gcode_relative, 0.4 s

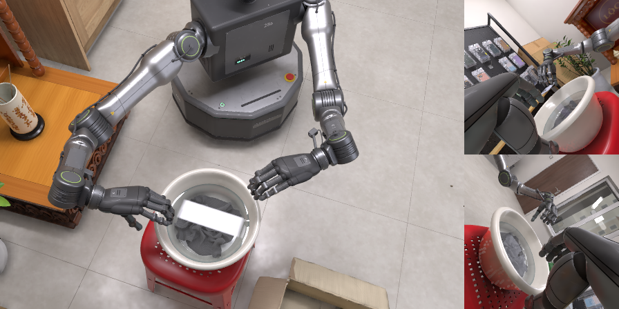R 631 -596 564, 49 25 -84, 17 91 37, 80, tips 17 7 148, 26 104 150, 4 104 149, -15 105 144, -33 107 130. L 686 -273 566, 6 -64 -77, 15 77 -63, 80, tips 18 -7 148, 25 -104 149, 5 -104 149, -15 -107 145, -33 -114 127. Camera 1066 -604 1685, -41 23 -88, 45 89 3

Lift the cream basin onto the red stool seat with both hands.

T1 G91 G1 X-35.1 Y5.2 Z38.2 A0.0 B0.0 C0.0 S80.1
T2 G91 G1 X-25.2 Y37.4 Z37.0 A0.1 B0.4 C0.2 S79.8
T2 M100 (ring) 0.0 1.5 0.0
T2 M100 (little) 0.0 3.3 1.6
